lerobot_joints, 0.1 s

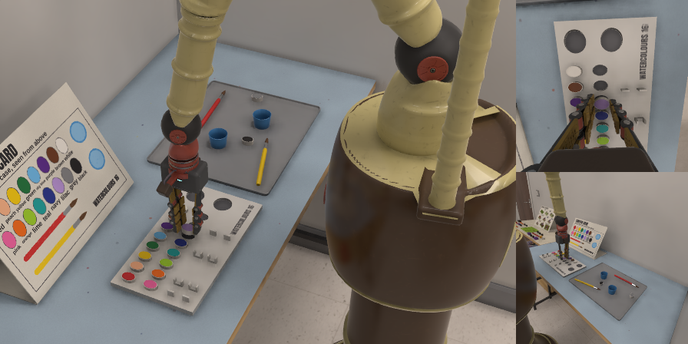R joints -8 31 48 89 0 12 108, 502 67 54, 0 0 -100, -98 18 0, 30. Torso joints 385. Base. Camera 63 1256 1284, 17 -74 -65, -97 -23 1
{"j1.pos": -8.0, "j2.pos": 31.1, "j3.pos": 47.9, "j4.pos": 88.9, "j5.pos": 0.1, "j6.pos": 11.7, "j7.pos": 108.4, "grip.pos": 23, "t1.pos": 384.8, "forward.pos": 0.0, "left.pos": 0.0, "turn_left.pos": 0.0}

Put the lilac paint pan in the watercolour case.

{"j1.pos": -7.9, "j2.pos": 32.0, "j3.pos": 48.0, "j4.pos": 88.2, "j5.pos": 0.1, "j6.pos": 11.4, "j7.pos": 108.3, "grip.pos": 20, "t1.pos": 384.8, "forward.pos": 0.0, "left.pos": -0.2, "turn_left.pos": 0.0}
